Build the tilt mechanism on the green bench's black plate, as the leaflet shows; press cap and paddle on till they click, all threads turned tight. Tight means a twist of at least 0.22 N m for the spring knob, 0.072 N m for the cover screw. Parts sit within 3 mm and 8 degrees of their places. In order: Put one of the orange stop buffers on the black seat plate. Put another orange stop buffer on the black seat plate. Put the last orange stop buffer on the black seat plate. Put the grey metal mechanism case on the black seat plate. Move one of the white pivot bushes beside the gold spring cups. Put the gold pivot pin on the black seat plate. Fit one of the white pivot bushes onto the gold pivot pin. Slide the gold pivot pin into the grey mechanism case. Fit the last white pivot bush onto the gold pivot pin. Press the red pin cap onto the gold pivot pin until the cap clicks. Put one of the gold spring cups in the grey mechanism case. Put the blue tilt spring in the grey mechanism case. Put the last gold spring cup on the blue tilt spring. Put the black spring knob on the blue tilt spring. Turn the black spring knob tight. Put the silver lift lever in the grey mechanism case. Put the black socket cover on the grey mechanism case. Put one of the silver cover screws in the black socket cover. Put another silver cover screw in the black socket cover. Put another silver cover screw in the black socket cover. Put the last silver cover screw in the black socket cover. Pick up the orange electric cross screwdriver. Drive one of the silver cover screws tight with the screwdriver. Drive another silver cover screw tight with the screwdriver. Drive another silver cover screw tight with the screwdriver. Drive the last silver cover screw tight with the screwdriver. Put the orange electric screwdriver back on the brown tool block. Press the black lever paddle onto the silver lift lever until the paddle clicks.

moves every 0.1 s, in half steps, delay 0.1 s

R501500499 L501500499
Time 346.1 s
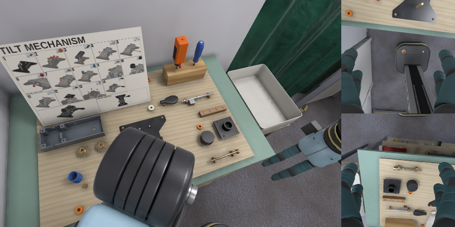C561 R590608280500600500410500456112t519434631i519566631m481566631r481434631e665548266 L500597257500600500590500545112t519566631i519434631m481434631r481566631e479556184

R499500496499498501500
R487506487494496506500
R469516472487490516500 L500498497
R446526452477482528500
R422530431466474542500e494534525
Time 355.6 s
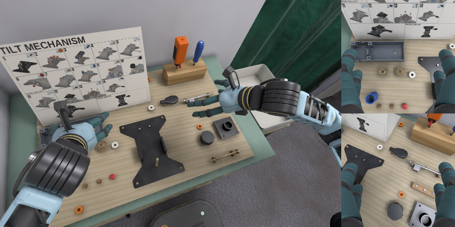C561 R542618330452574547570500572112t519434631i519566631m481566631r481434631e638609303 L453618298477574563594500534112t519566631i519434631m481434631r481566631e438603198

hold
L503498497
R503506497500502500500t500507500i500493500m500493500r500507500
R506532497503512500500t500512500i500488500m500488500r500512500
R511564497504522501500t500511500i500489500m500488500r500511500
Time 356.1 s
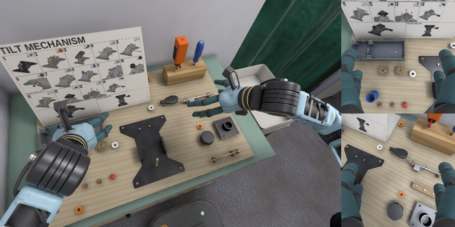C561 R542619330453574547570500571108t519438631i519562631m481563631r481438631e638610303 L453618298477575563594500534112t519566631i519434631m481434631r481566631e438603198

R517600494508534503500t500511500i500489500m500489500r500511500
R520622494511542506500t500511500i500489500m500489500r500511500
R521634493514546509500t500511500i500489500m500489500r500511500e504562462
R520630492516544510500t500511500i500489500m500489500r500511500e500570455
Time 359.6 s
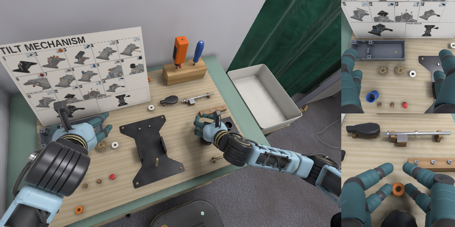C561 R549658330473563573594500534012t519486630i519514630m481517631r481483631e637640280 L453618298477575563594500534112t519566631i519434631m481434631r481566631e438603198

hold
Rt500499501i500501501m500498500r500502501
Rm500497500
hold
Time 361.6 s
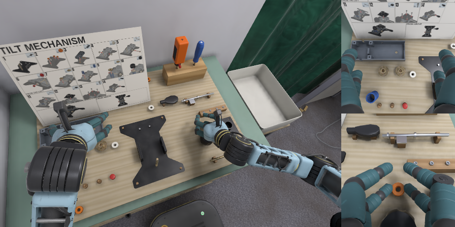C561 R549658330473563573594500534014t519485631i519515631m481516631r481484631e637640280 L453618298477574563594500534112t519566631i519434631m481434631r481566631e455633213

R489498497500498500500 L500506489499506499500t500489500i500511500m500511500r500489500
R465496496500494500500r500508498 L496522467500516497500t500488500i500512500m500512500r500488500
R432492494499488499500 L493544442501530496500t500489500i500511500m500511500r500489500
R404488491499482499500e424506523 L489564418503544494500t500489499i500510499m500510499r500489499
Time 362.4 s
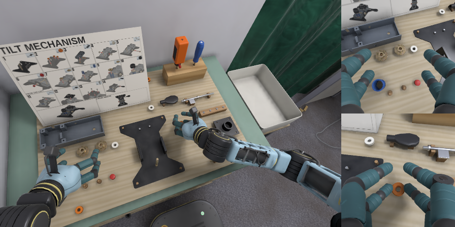C561 R518655328461564566586499551014t519485631i519515631m481516632r481484632e616641285 L450637274512570571599495488064t519539631i519459631m481459631r481541631e471643183

R370486491501474501500r500509497e404480514 L485586388523554497500t500488500i500511500m500511500r500489500
R376490491501474501500m500491497e409478508 L486584393525552497500t500488500i500512500m500512500r500488500
R398502491503478503500e429482503 L487576405525546497500t500495500i500512500m500512500r500488500
R436526493m500491497e460492494 L492562424523536500500t500495500i500505500m500505500r500495500
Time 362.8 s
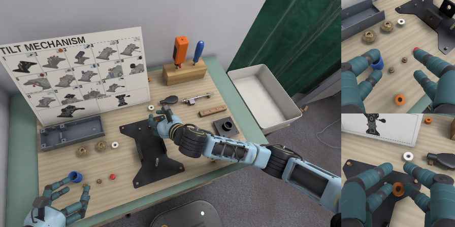C561 R499654326453563561579499562014t519485631i519515631m481516631r481484632e599637286 L448650258533560573592497461041t519527631i519470631m481470631r481529631e485645172

R473536496500492503500r500510497 L497542446517526500500t500496500i500506500m500506500r500494500
R496528499 L501522470t500494499i500507498m500507498r500493498
Lt500498500i500504500m500504500r500497500
R503504500500500500500 Lr500499500
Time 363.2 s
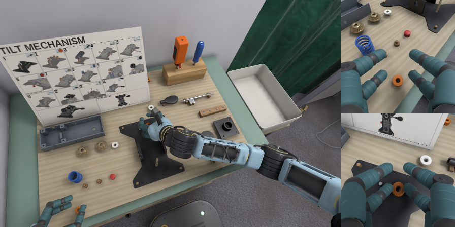C561 R495659326450563560576500565014t519485631i519515631m481516631r481484632e598637285 L448655251541554573587501451029t519523631i519477631m481477631r481523631e487645170

Rr500510496
R501498499m500490496
hold
Rr500511496
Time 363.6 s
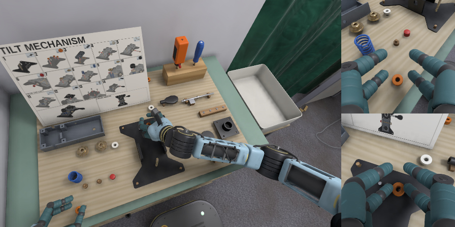C561 R495659326450563560577500564014t519485631i519515631m481516631r481484631e598637285 L448655251541554573587500451030t519523631i519477631m481477631r481524631e487645170

hold
R503498500 L504498499
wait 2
R504498499
Rm500490496r500512495
Rm500489496
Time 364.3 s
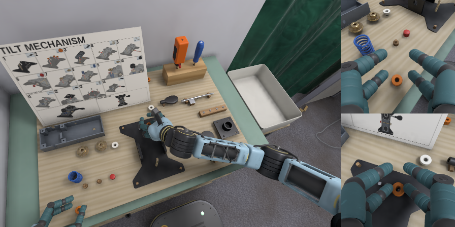C561 R495659326450563560577500564014t519485631i519515631m481516631r481484631e598637285 L448655251541554573587500451030t519523631i519477631m481477631r481524631e487645170

hold
hold
R503504500
R503510503
R503516503
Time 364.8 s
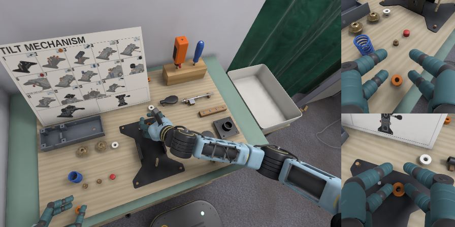C561 R495659326450563560577500564014t519485631i519515631m481516631r481485631e598637285 L448655251541554573587500451030t519523631i519477631m481477631r481524631e487645170

R503518500
Rm500488496
Rt500494500i500506500m500494497r500506496
Rt500492500i500507500m500497497r500503496
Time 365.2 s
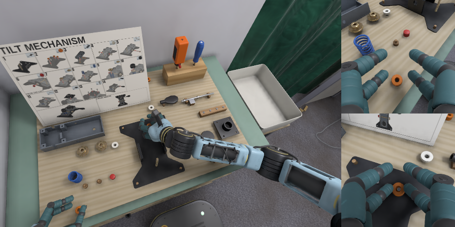C561 R496662326450563560577500564016t519484631i519516631m481516631r481484631e598638285 L448655251541554573587500451030t519523631i519477631m481477631r481524631e487645170

Rm500498498r500502497
Rm500499498r500501498
Rm500499499r500500499
Rm500500499r500499500
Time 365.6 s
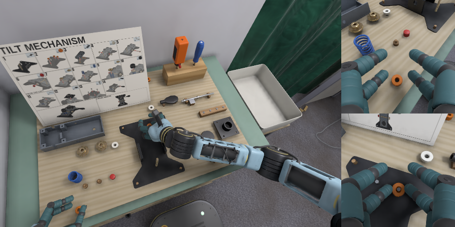C561 R496662326450563560577500564029t519477631i519522631m481517630r481483629e598638285 L448655251541554573587500451030t519523631i519477631m481477631r481524631e487645170

Rm500501499r500498500
Rm500503501r500496502
Rm500504502r500495502
Rm500504502
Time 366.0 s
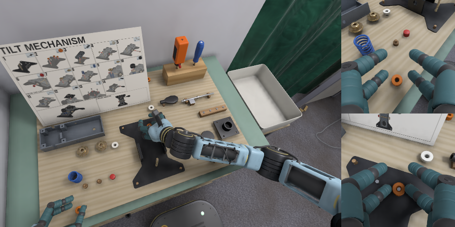C561 R496662326450563560577500564029t519477631i519522631m481519630r481480630e598638285 L448655251541554573587500451030t519523631i519477631m481477631r481524631e487645170

Rm500503501
hold
L501500499
L500514500
L499528501
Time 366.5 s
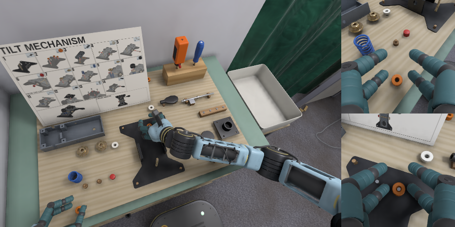C561 R496662326450563560577500564029t519477631i519522631m481522631r481478631e598638285 L448656251541554573587500451030t519523631i519477631m481477631r481524631e487645170

L500534500499502499500
L500532500
L501528499
L501522499
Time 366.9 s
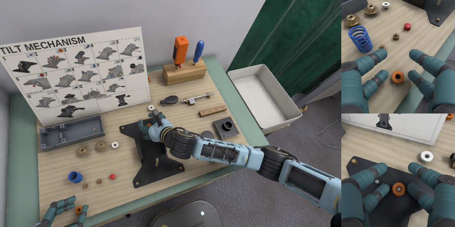C561 R496662326450563560577500564029t519477631i519522631m481522631r481478631e598638285 L448662251542554573587499450030t519523631i519477631m481477631r481524631e488645170

L503514500
L503506500
hold
hold
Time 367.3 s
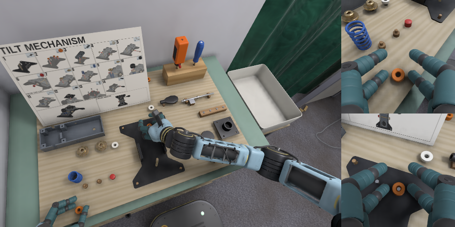C561 R496662326450563560577500564029t519477631i519522631m481522631r481478631e598638285 L448663251542554573587500450030t519523631i519477631m481477631r481524631e488645170

L503500500m500499500
L503498500t500495500i500506500m500505500r500495500
hold
Lt500495500i500506500r500495500
L504498499500500500500t500495500i500505500m500506500r500495500
Lt500499500i500502499m500503499r500499500
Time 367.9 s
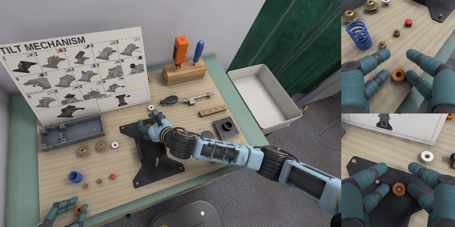C561 R495662326450563560577500564029t519477631i519522631m481522631r481478631e598638285 L447663251542554573587500450018t519517631i519483631m481480632r481518631e488645170

Lt500498499i500504498m500505498r500497499
L501496499t500498499i500504499m500505499r500497499
L501478499
L501460499
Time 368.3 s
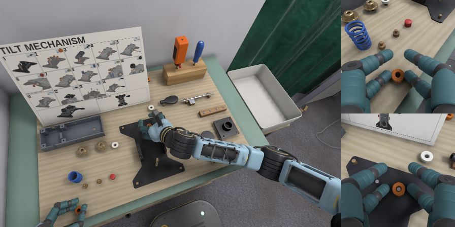C561 R496662326450563560577500564029t519477631i519522631m481522631r481478631e598638285 L448663251542554573587500450012t519515630i519487630m481483631r481517631e488645170

L503464500
L503478500m500502499
hold
hold
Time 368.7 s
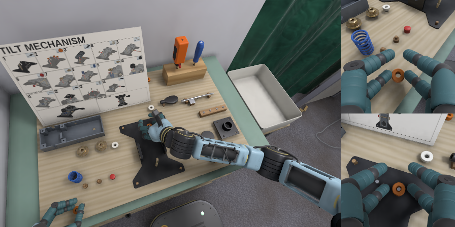C561 R496662326450563560577500564029t519477631i519522631m481522631r481478631e598638285 L448658251542555573587500450010t519514630i519488630m481483631r481517631e487645170

hold
R504476499 L524488513493516510500
R513454499 L548476528489532520500
R538446499 L571464543483548525500
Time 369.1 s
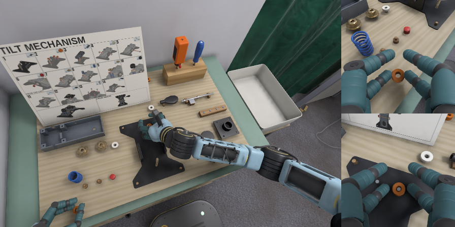C561 R496660326450563560577500564029t519477631i519522631m481522631r481478631e599638285 L450657252544557569584501446010t519514630i519488630m481483631r481517631e484644170

R571454497e559500517 L581460550482556527500e411470518
R602460497e589504516 L585458551482562524500e390456528
R620462496e606502510 L588458551484564518500e384448545
R626464496e612498504 L586458550486566514500e378432562
